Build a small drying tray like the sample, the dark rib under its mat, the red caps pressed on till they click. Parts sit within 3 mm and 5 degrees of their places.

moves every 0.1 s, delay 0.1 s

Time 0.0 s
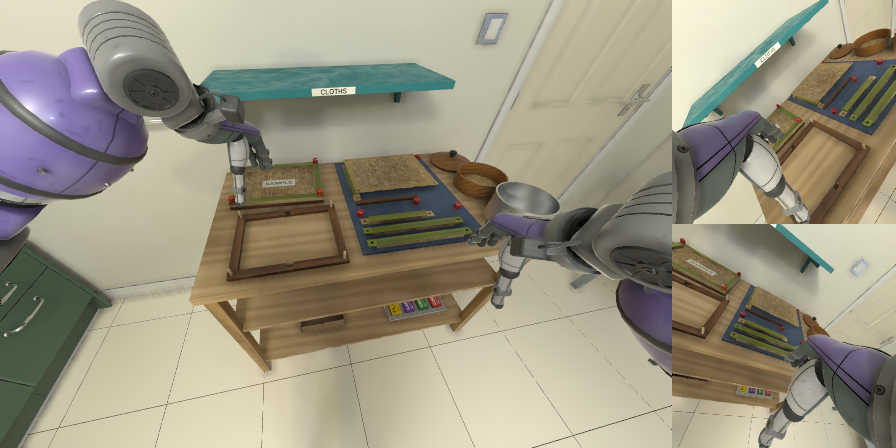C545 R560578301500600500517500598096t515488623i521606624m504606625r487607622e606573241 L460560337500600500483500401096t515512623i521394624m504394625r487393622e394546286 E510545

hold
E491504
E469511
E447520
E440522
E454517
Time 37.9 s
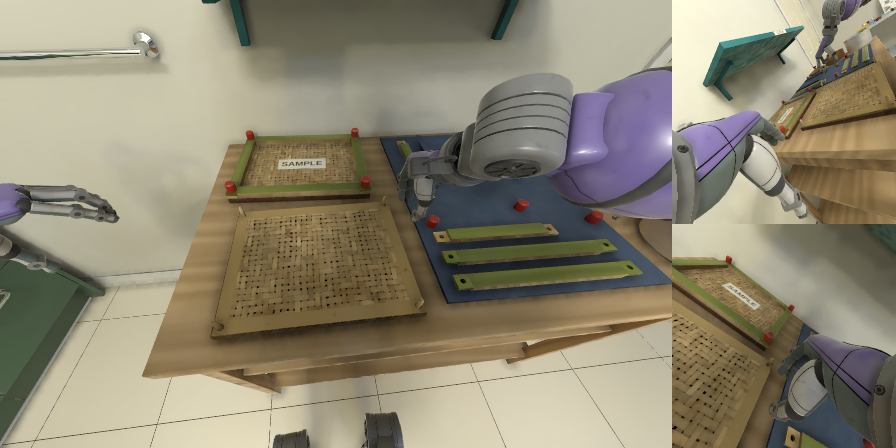C550 R533575322500600500492500600041t515519624i524575625m506575625r490540566e607529274 L398571299525594525434535434092t515507625i521400626m504400625r488399622e383569212 E495550

hold
hold
R500496500e500504500 L500496500e500497501
R500489500e499506499 L500489500e501492501
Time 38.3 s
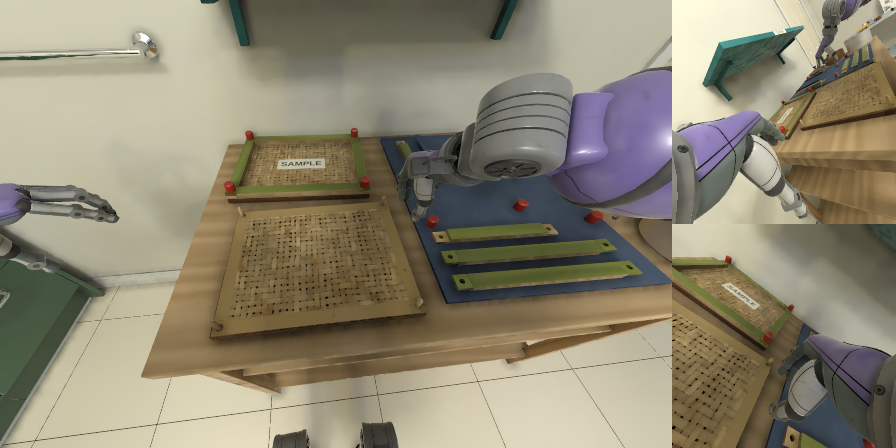C550 R533575322500600500492500600041t515519624i524575625m506575625r490540566e607529274 L398571299525594524434535434092t515507625i521400626m504400625r488399622e383569212 E495550

R500481500e498503499 L500481500e501485502
R500475500501500500500e497498499 L500475500501500500500e500480502
R500473500e496495499 L500473500e499479502
R500474500e496492499 L500474500e500479502
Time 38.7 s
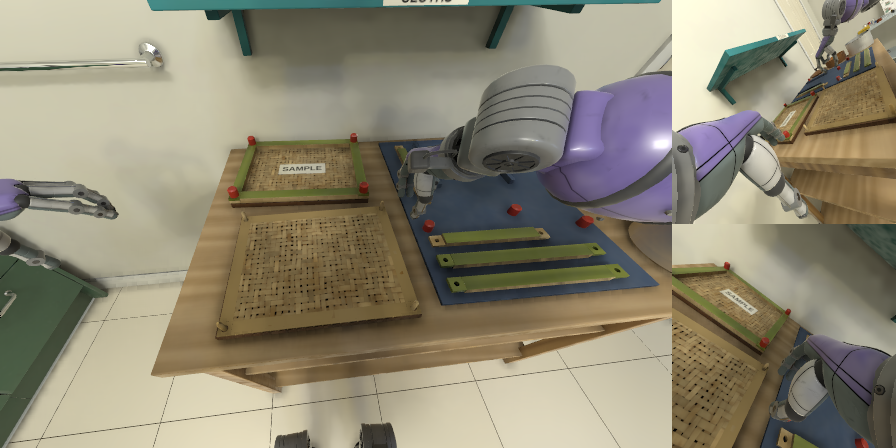C550 R533573324499600501492499600041t515519624i524575625m506575625r490540566e606536275 L398570301525593525434535434092t515507625i521400626m504400625r488399622e383568214 E495550

R500475500e496490499 L500476500e500478502
R500477500e497488499 L500478500e500479501
R500480500e497489498 L500480500e500480500
R500479501e497489498 L500479500e501480501
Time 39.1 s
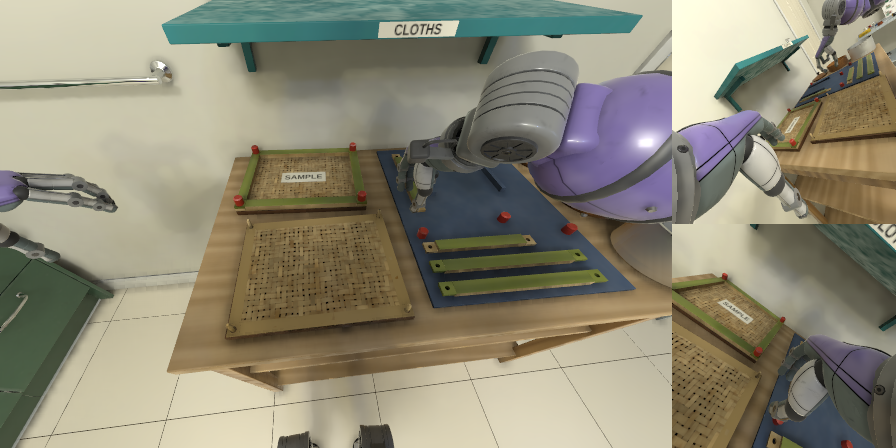C550 R532572326500600501492499600041t515519624i524575625m506575625r490540566e605540276 L398568303525593525434535434092t515507625i521400626m504400625r488399622e383568217 E495550

R500479500e496488498 L500478500e501479501
R500479500e496488497 L500478500e501479500
R500480500e496489496 L500480500e501478500
R500482500e495491495 L500482500e502479499
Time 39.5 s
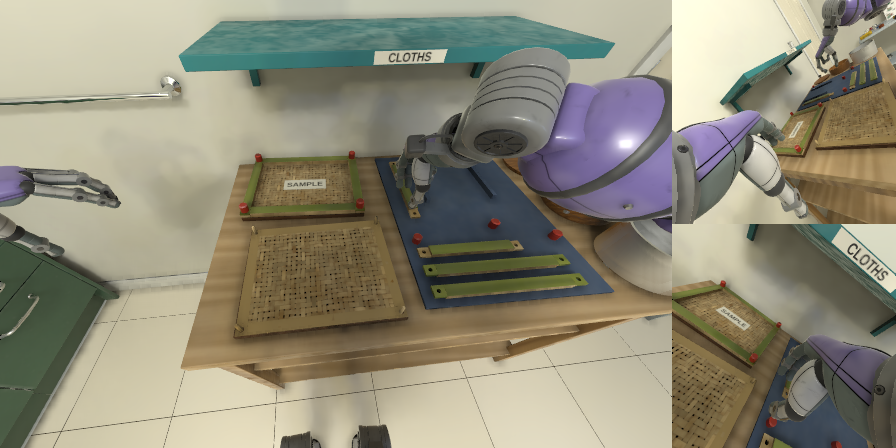C550 R532572328499600501492499600041t515519624i524575625m506575625r490540566e603545278 L397569306525593525434535434092t515507625i521400626m504400625r488399622e383569220 E495550

R500488500e495493494 L500488500e504481498
R500496500499500500500e495501495 L500496500499500500500e503489498
Re496506498 L500501500
hold
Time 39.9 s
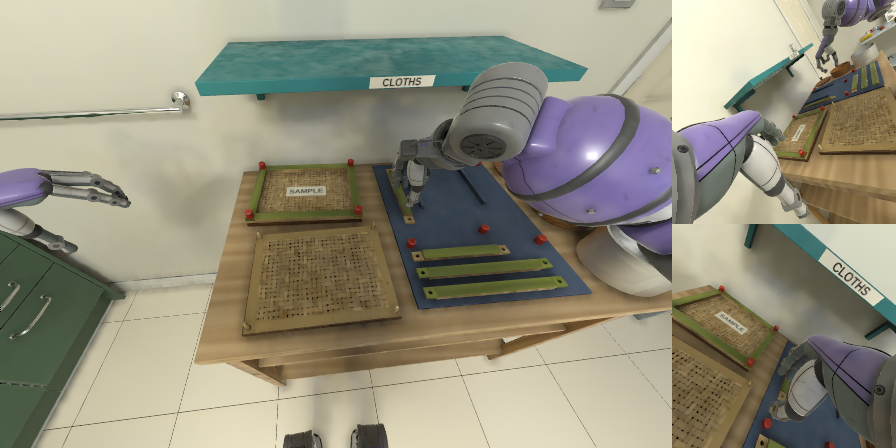C550 R532577331499600500492500600041t515519624i524575625m506575625r490540566e601553279 L397573309525594524434535434092t515507625i521400626m504400625r488399622e384572222 E495550

R500498500
hold
Rt500501500i500499500m500499500
R509505500t500504500
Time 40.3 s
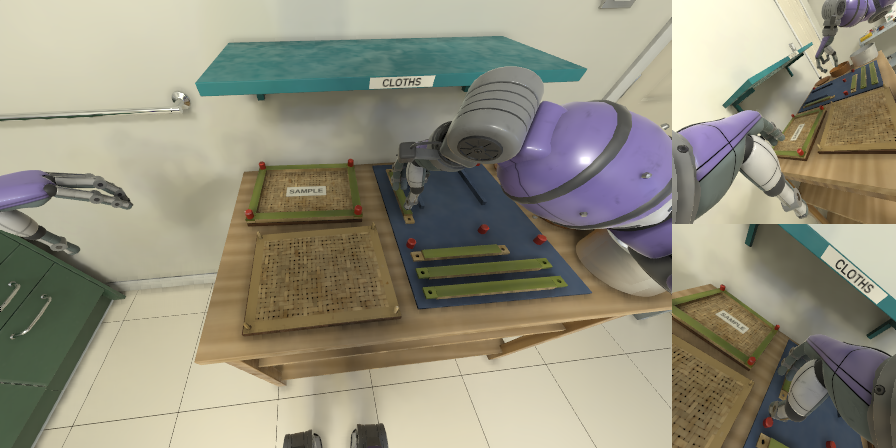C550 R532577331499600500492500600041t515519624i524575625m506575625r490540566e601553279 L397573309525594524434535434092t515507625i521400626m504400625r488399622e384572222 E495550

R522514499500500502500t500501500i500500501
R536524498500500504500i500499500
R545530497501500505500i500499500
R549533497501500505500
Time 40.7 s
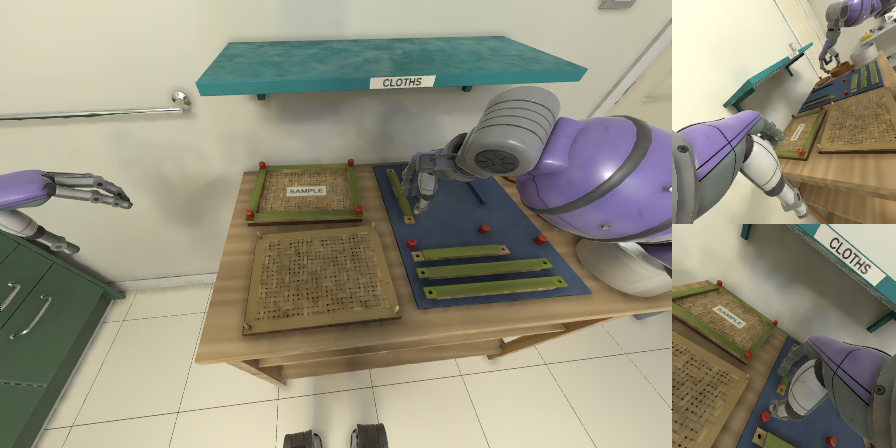C550 R542584331496600500492500600038t515520624i524574626m506574625r490540566e611551265 L397573309525594525434535434092t515507625i521400626m504400625r488399622e384572222 E495550

R551534497501500505500
R551534497501500505500
R550533497500500505500
R548534498500499505500
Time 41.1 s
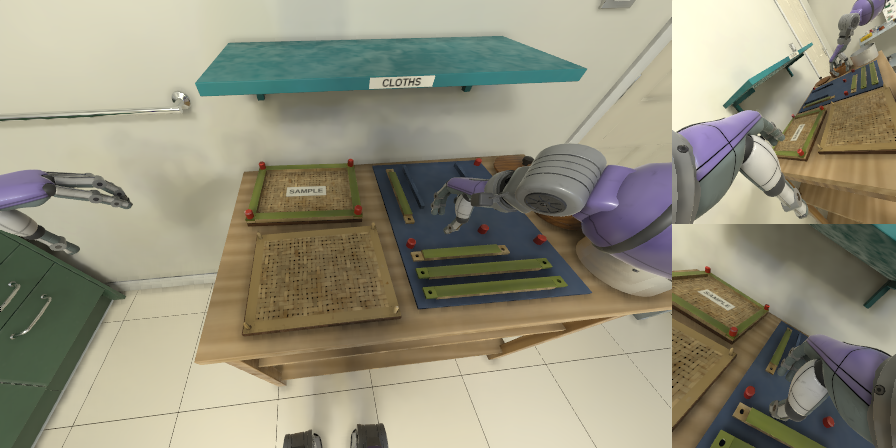C550 R563598329489599501492498600038t515520624i524573625m506574625r490540566e621540247 L397573309525594525434535434092t515507625i521400626m504400625r488399622e384572222 E495550

R542534498501500505500
R532536498501500504500
R519534499
R509526500
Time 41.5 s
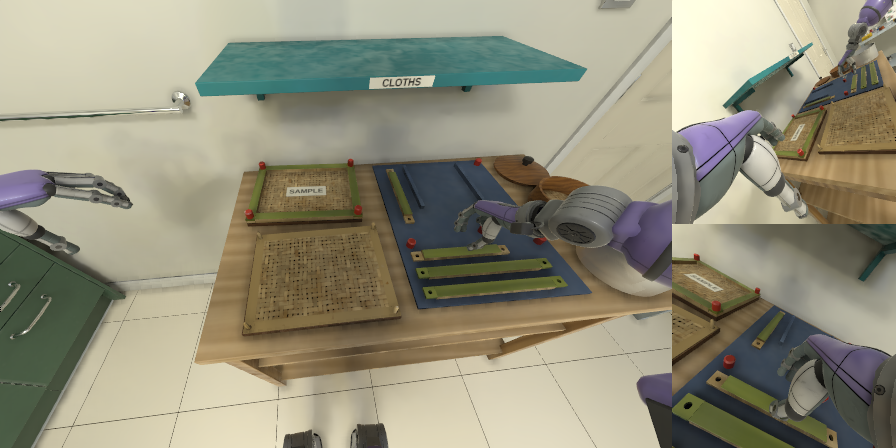C550 R578612328483599501491498600038t515520624i524573625m506574625r490540566e622538243 L397573309525594525434535434092t515507625i521400626m504400625r488399622e384572222 E495550

R503514501
R500504501
hold
hold
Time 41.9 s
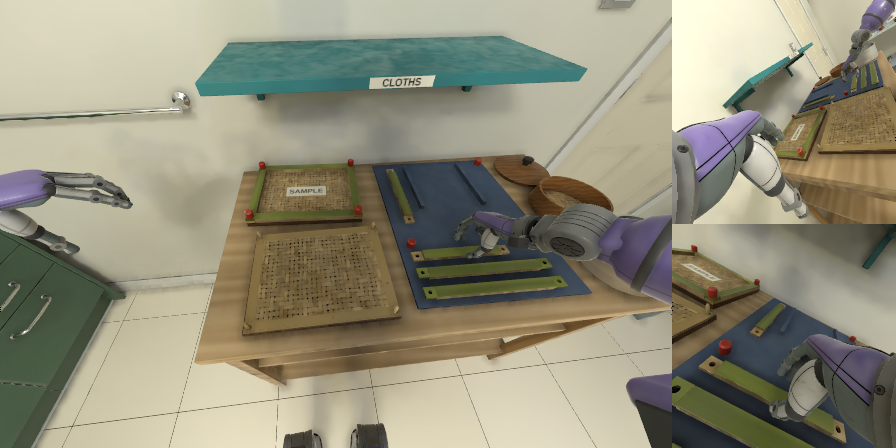C550 R580618329483599501492497600038t515520624i524573625m506574625r490540566e622540244 L397573309525594525434535434092t515507625i521400626m504400625r488399622e384572222 E495550

hold
R500505500
R500511500
R500513499
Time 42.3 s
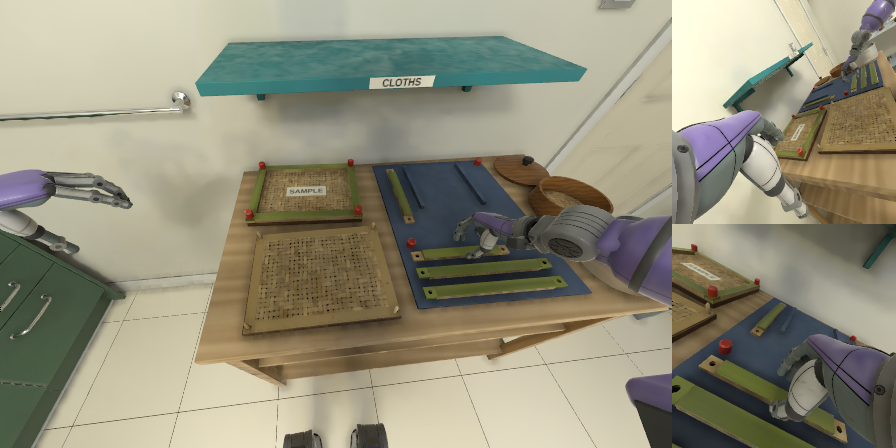C550 R580620329483599501491497600038t515520624i524573625m506574625r490540566e622541244 L397573309525594525434535434092t515507625i521400626m504400625r488399622e384572222 E495550

R500510500
R501506500
hold
R500500500
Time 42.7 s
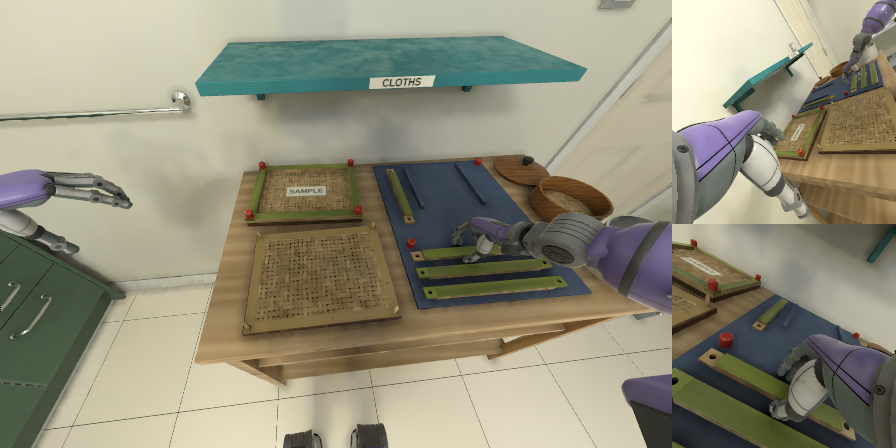C550 R580623328483599501492497600038t515520624i524573625m506574625r490540566e621543244 L397573309525594525434535434092t515507625i521400626m504400625r488399622e384572222 E495550

hold
Rt500503500i500497500m500498500
R500501500t500505500i500495500m500496500
Ri500495500m500496500
R500501500500500501500t500504500i500495500m500496500
Rt500504500i500495500m500496500
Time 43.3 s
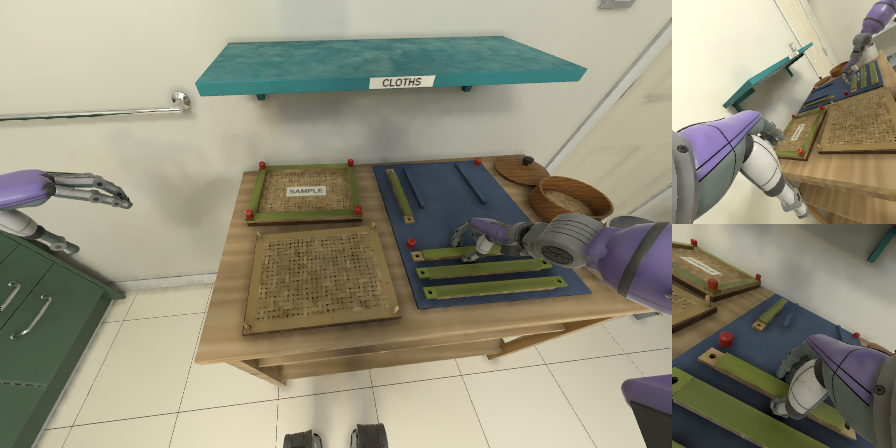C550 R580623329482598501491497600028t515525624i524568626m506569625r490540566e621543244 L397573309525594525434535434092t515507625i521400626m504400625r488399622e384572222 E495550

Rt500504500i500495500m500496500
R500500500t500504500i500494500m500496500
Rt500499500i500499500m500496500
Rm500495500
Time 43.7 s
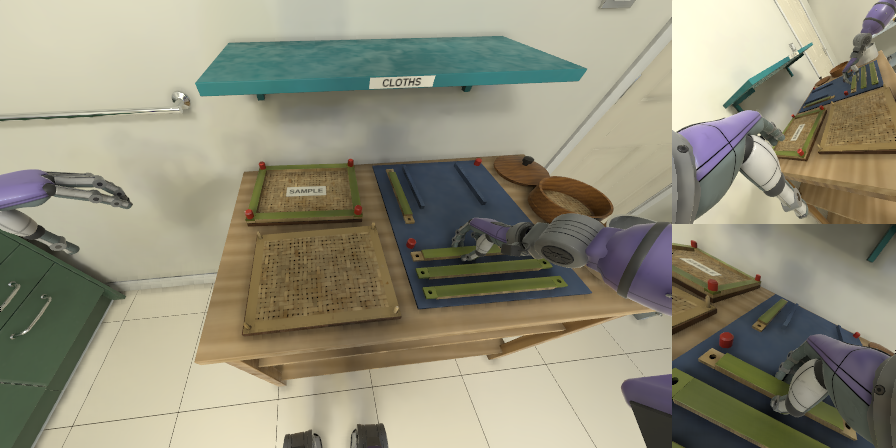C550 R580623329482598501492497600023t515526625i524564626m506565625r490540566e621543244 L397573309525594525434535434092t515507625i521400626m504400625r488399622e384572222 E495550

Rt500508498i499495498m500499499r500500499
Rt501515496i499492498m500498498r500500497
Rt502520495i499491498m500495498
R500498500m500494498r500500497
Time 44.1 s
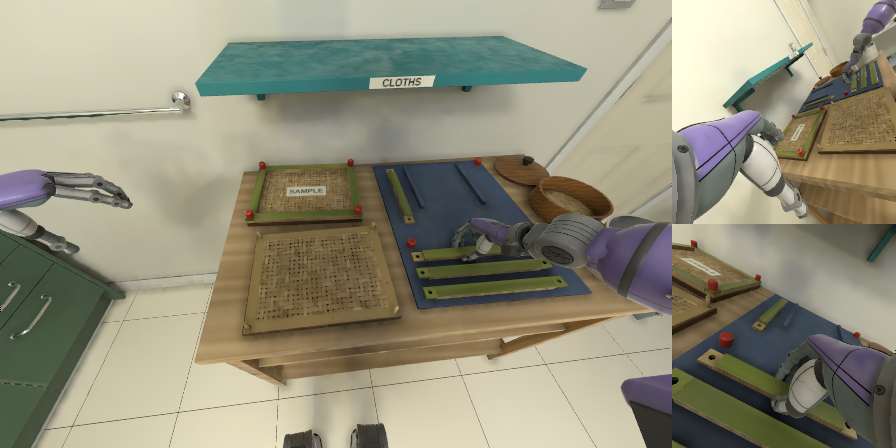C550 R580623328482598501492497600021t515528624i524564626m506565625r490540564e621543244 L397573309525594525434535434092t515507625i521400626m504400625r488399622e384572222 E495550

R500491500t502516496i498490497r500500497
R500482500m499493497
R500475500r500500497
R500474500
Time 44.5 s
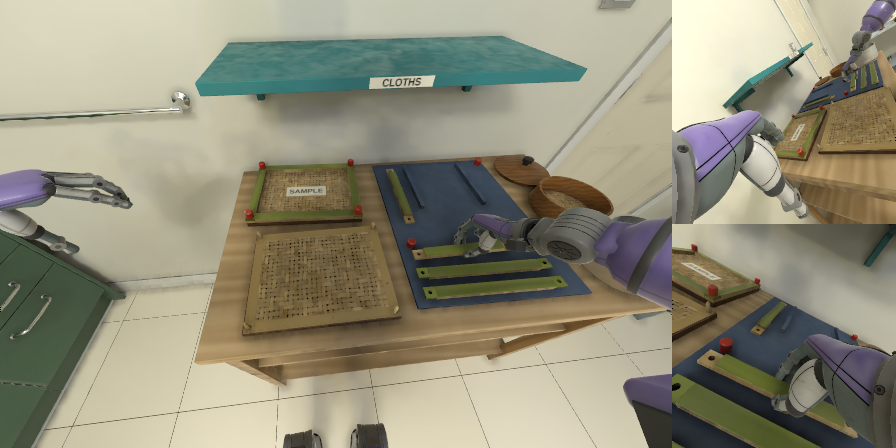C550 R580617328482598501492497600021t515528624i524564626m506564625r490540560e622539243 L397573309525594525434535434092t515507625i521400626m504400625r488399622e384572222 E495550

R500481500r500501497
R500490500
hold
Rr500501498
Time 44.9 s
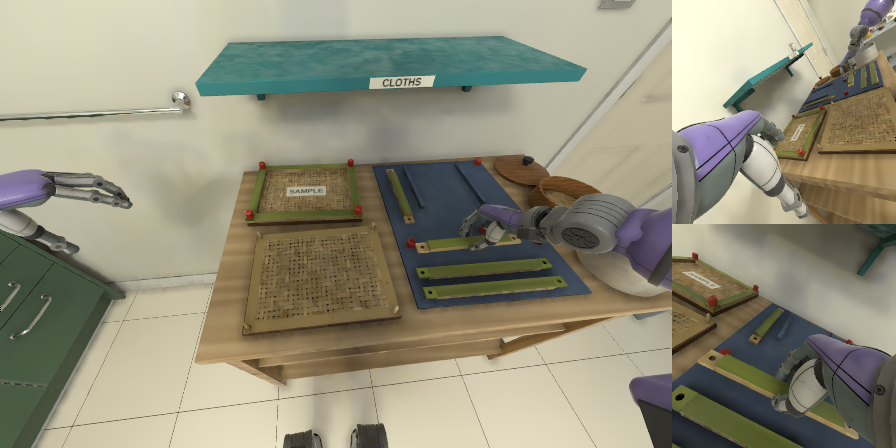C550 R580612328482598501492497600021t515528624i524564626m506564625r490541558e623536242 L397573309525594525434535434092t515507625i521400626m504400625r488399622e384572222 E495550

hold
hold
R485495498500495500500r500501499 L500514500
R468491496500489500500 L500529500
R452493495500484500500 L499541499500499500500
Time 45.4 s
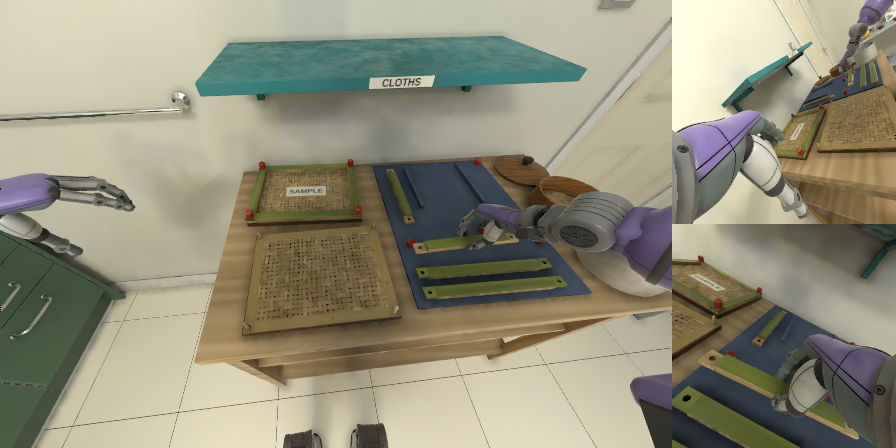C550 R574610328482598500485497599021t515528624i524564626m506564625r490543555e622537243 L397578309525594525434535434092t515507625i521400626m504400625r488399622e385575221 E495550

R442497493500480500500e493522517 L499545499
R438500492500479501500e490526521 L499546499
R437499492500478501500e486529525 L500545499
R438500492499478501500e483531527 L500543499499499501500
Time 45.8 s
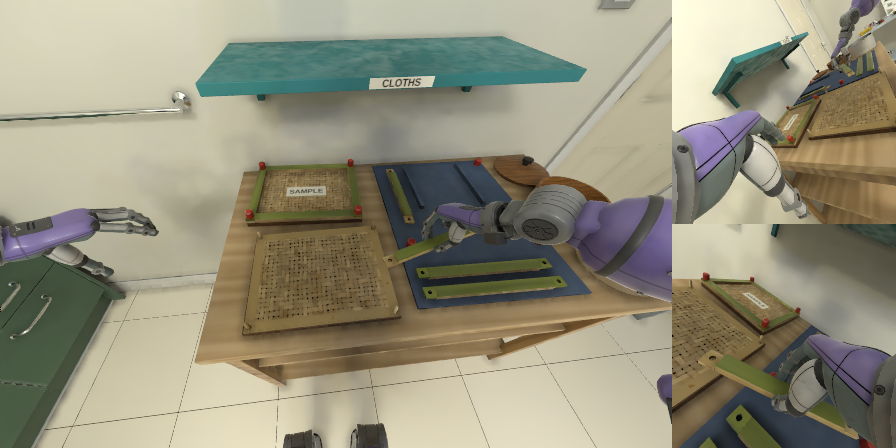C550 R549610324482598495457497590021t515528624i524564626m506564625r490543555e618548251 L397597308525594525434535433092t515507625i521400626m504400625r488399622e391582217 E495550

R439499493500479501500e479529530 L500536500
R439500493500479500500 L499523500
R438500492500479500500 L499510500
R436500492499479501500 L500503499
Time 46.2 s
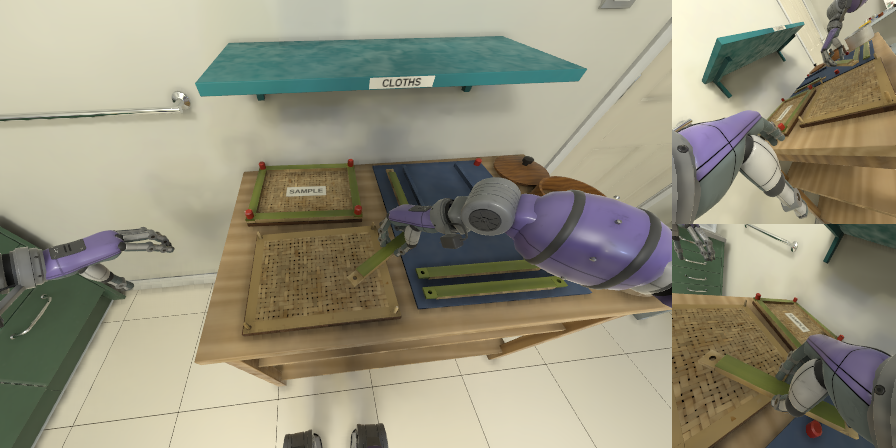C550 R524609321485598489431497573021t515528624i524564626m506564625r490543555e608560265 L397608308524594524435534432092t515507625i521400626m504400625r488399622e394585217 E495550

R438500492500479501500
R438500492500479501500 L500500500
R439500492500479501500e455513535
R439499493500479501500
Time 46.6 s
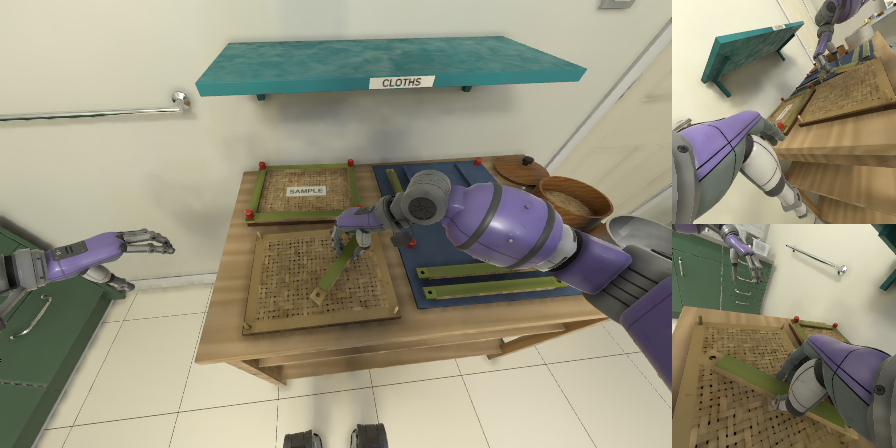C550 R498609318488598484413497549021t515528624i524564626m506564625r490543555e591569279 L397608308524594524435534432092t515507625i521400626m504400625r488399622e394585216 E495550

R437499492500478501500
R438499492500479501500
R437500492500479501500
R437500492500479501500
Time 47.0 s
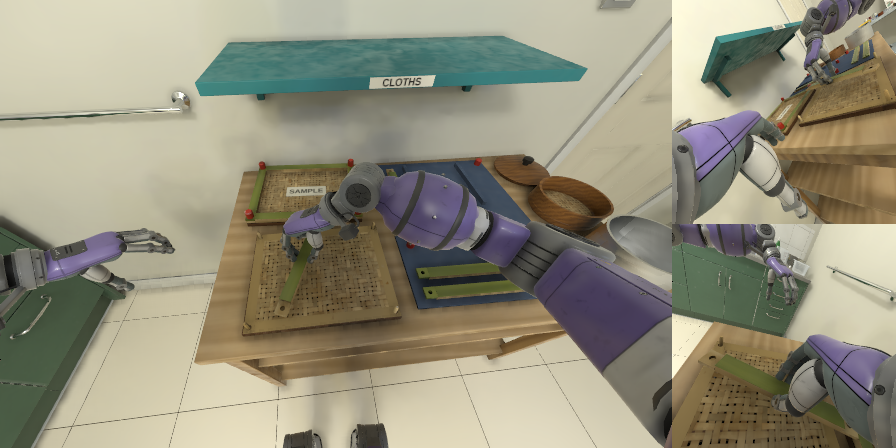C550 R472609315492598481402496519021t515528624i524564626m506564625r490543555e567571291 L397608308524594524435534432092t515507625i521400626m504400625r488399622e394585216 E495550

R440501492500480501500
R446505492500482501500
R456509494500485500500
R475508497501492500500
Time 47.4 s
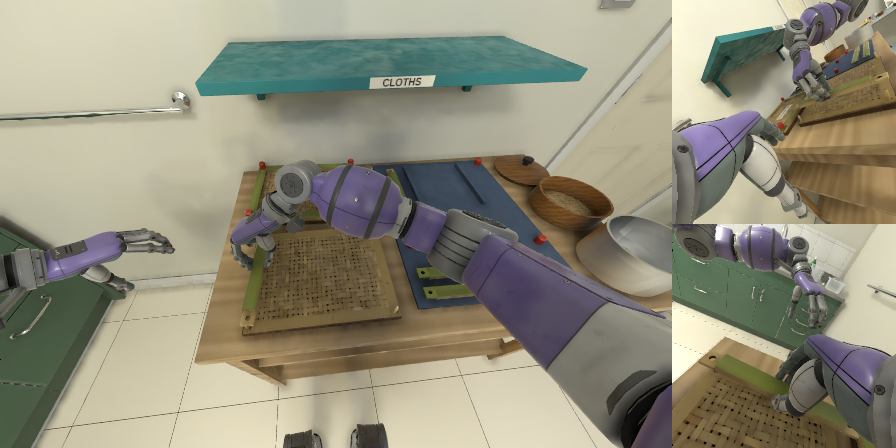C550 R450611312497598479400496493021t515528624i524564626m506564625r490543555e542570295 L397608308524594524435534432092t515507625i521400626m504400625r488399622e394585216 E495550

R491504499
R500502500500500501500
hold
hold
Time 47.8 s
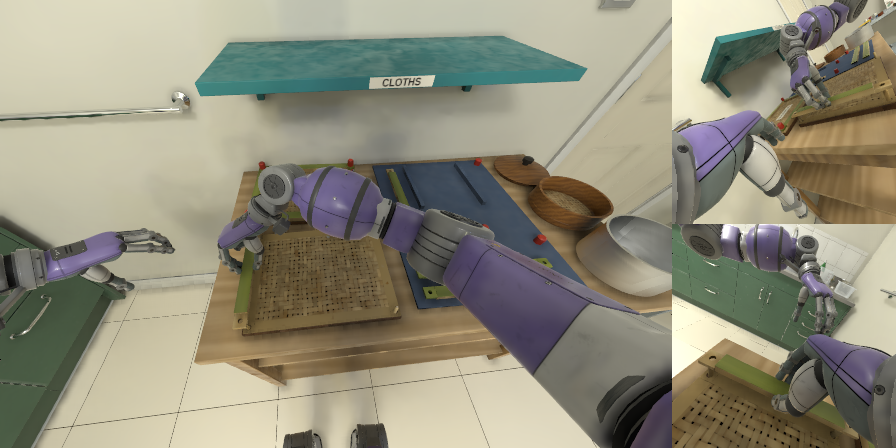C550 R447613311497598479401495490021t515528624i524564626m506564625r490543555e539570295 L397608308524594524435534432092t515507625i521400626m504400625r488399622e394585216 E495550

hold
hold
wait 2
R501501500
R502503500
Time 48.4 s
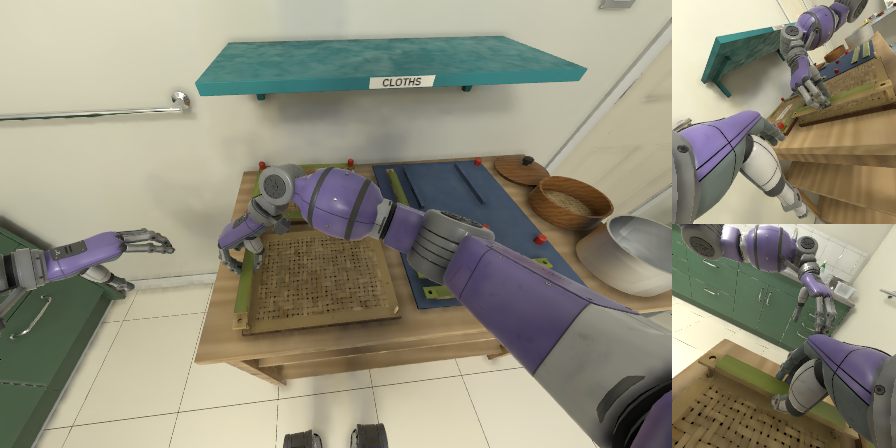C550 R448613311497598479401495490021t515528624i524564626m506564625r490543555e539570295 L397608308524594524435534432092t515507625i521400626m504400625r488399622e394585216 E495550

R503505500501500499500
R503505501
R502505500
R501506500500501500500
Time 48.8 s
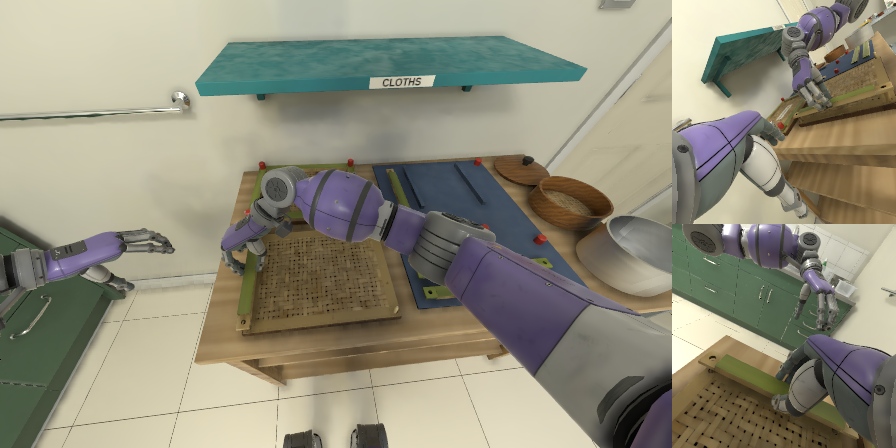C550 R449615311498598480401496490021t515528624i524564626m506564625r490543555e540571294 L397608308524594524435534432092t515507625i521400626m504400625r488399622e394585216 E495550

R500506500
R499506500
R499506500
R499506500
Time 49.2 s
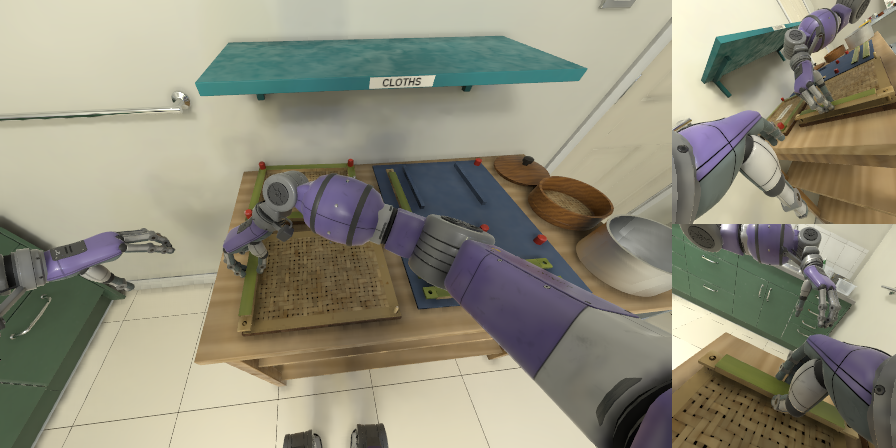C550 R449617311498598480400496491021t515528624i524564626m506564625r490543555e539572294 L397608308524594524435534432092t515507625i521400626m504400625r488399622e394585216 E495550

R499505500
R499505500
R500506500
R500506500e500499500
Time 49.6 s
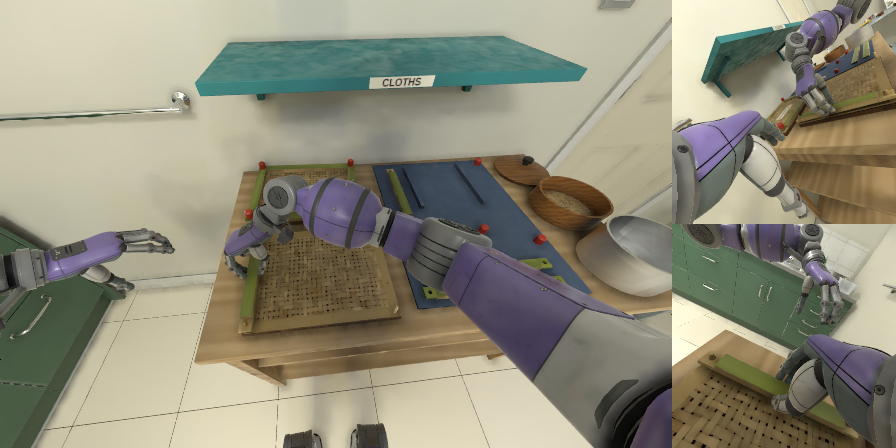C550 R448620311498598480400496491021t515528624i524564626m506564625r490543555e539573293 L397608308524594524435534432092t515507625i521400626m504400625r488399622e394585216 E495550

R500504500
hold
R500501500
hold
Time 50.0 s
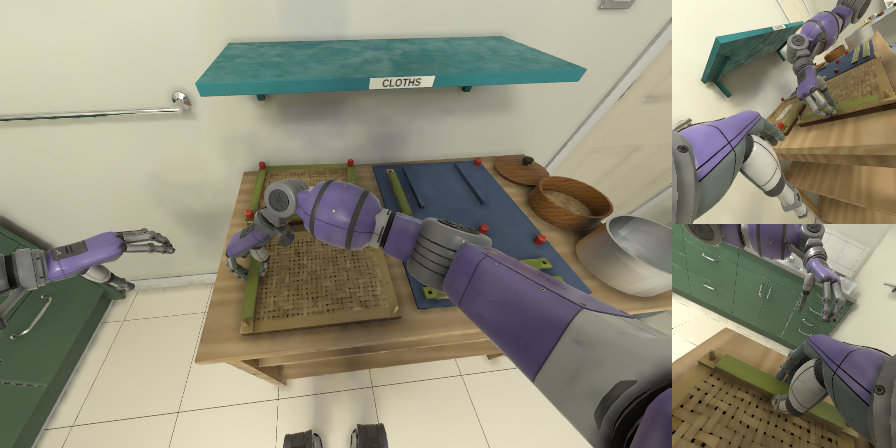C550 R448621311498598480400496491021t515528624i524564626m506564625r490543555e539573293 L397608308524594524435534432092t515507625i521400626m504400625r488399622e394585216 E495550

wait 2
R500501500t500508498i499494498m500497499
Rt500499500i500499500m500499500
Ri500501500m500501500
R500499500t500499500i500502500m500502500
R500488500t500499500i500503500m500503500
R500475500t500498500i500503500m500503500
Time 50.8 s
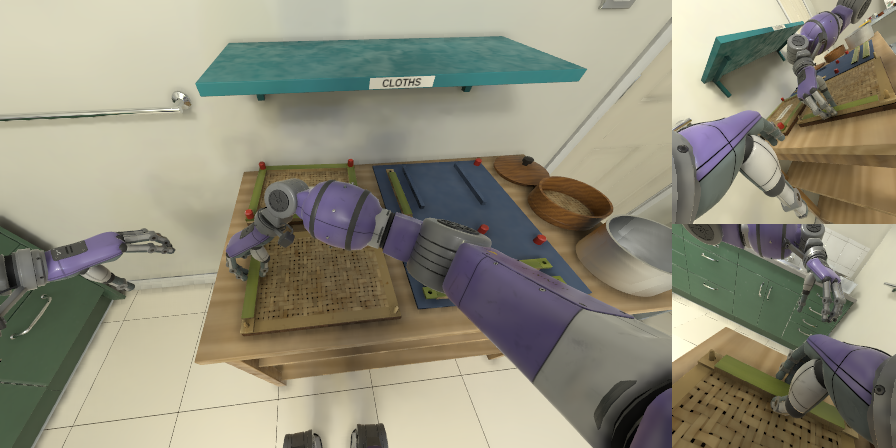C550 R448620311498598480400496491026t515525625i524566626m506566625r490543555e539572293 L397608308524594524435534432092t515507625i521400626m504400625r488399622e394585216 E495550

R500466500t500493500i500509500m500508500r500499504
R500466500t500494500i500507500m500506500r500499505
R500477500t500496500r500500506
Rr500499506
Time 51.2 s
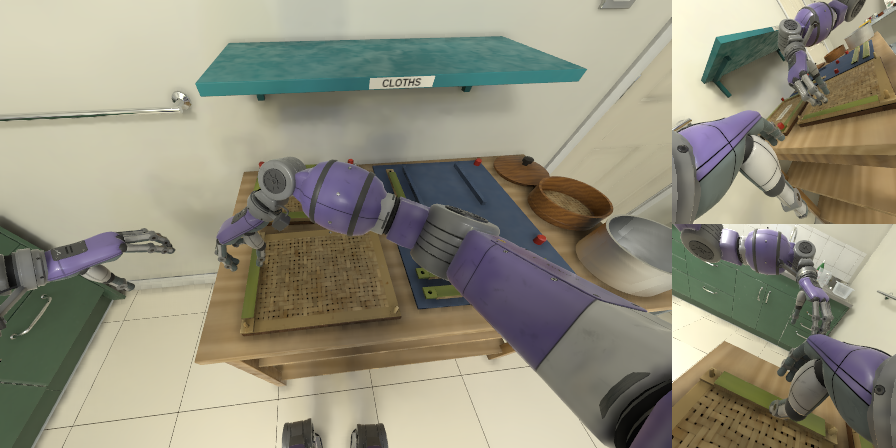C550 R448607311498598480400496491039t514520625i524574626m506573625r490542560e540568296 L397608308524594524435534432092t515507625i521400626m504400625r488399622e394585216 E495550

hold
Ri500500499r500499503
Rt501501500r500499502 B501499500
B505495500
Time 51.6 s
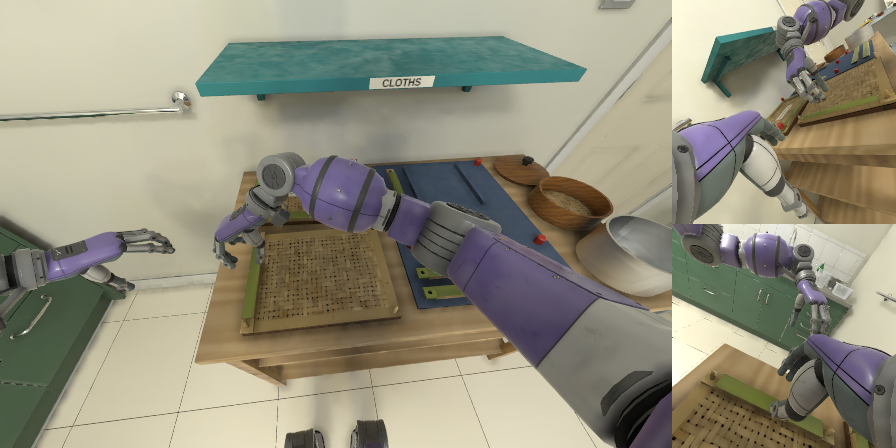C550 R448607311498598480400496491039t515519625i524574625m506573625r490540565e540567297 L397608308524594524435534432092t515507625i521400626m504400625r488399622e394585217 E495550

B513487500
B521478500
B526473500
B526472500
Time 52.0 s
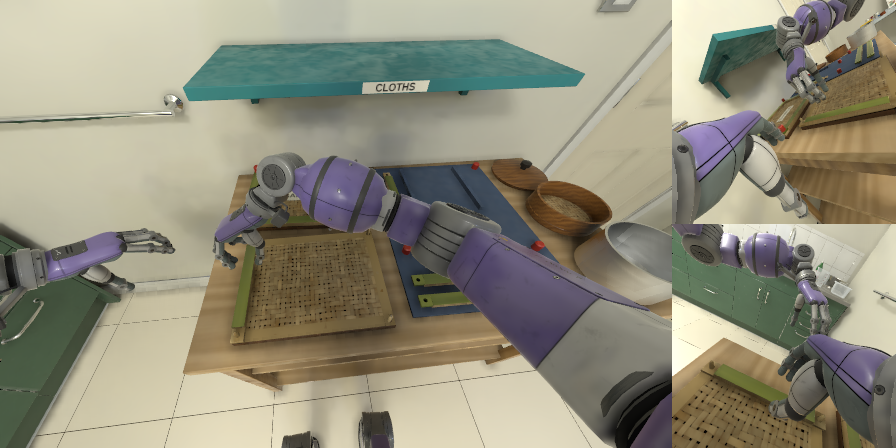C550 R448607311498598480400496491039t515520625i524574625m506573625r490540566e540567296 L397608308524594524435534433092t515507625i521400626m504400625r488399622e394585216 E495550

B522478500
B515485500
hold
hold
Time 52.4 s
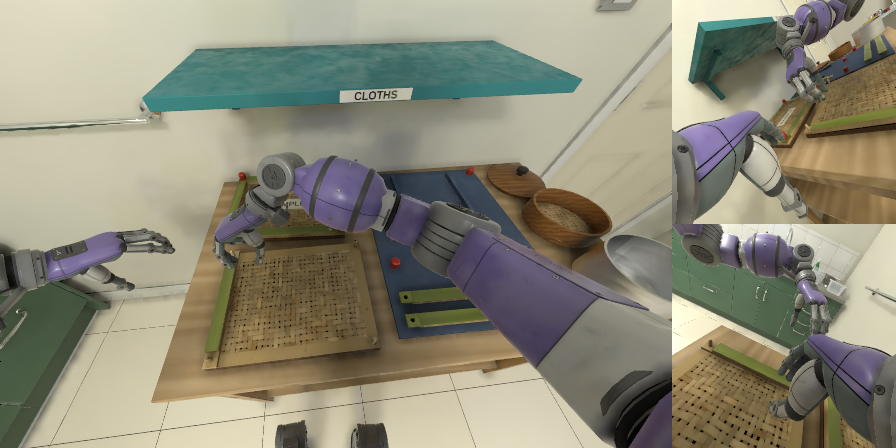C550 R448607311498598480400496491039t515520625i524574625m506573625r490540566e540567296 L396608308523594524435534432092t515507625i521400626m504400625r488399622e394585216 E495550

hold
hold
hold
hold
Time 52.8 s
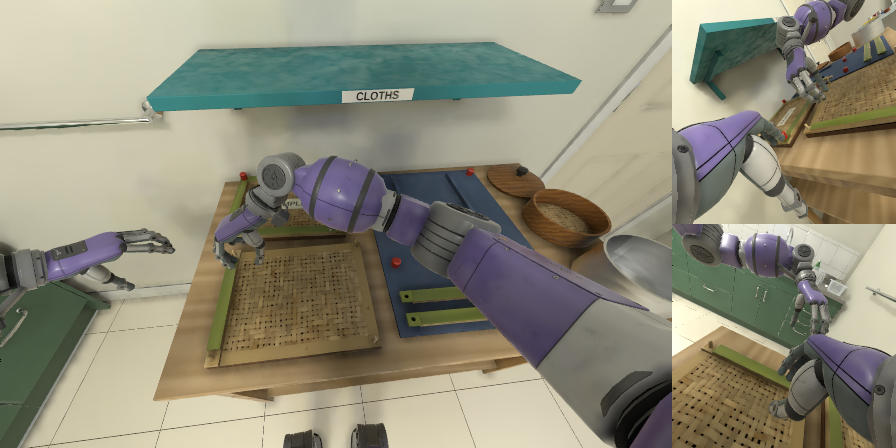C550 R448607311498598480400496491039t515520625i524574625m506573625r490540566e540567296 L397608308524594524435534432092t515507625i521400626m504400625r488399622e394585216 E495550

hold
hold
R500499500 L500499500
hold
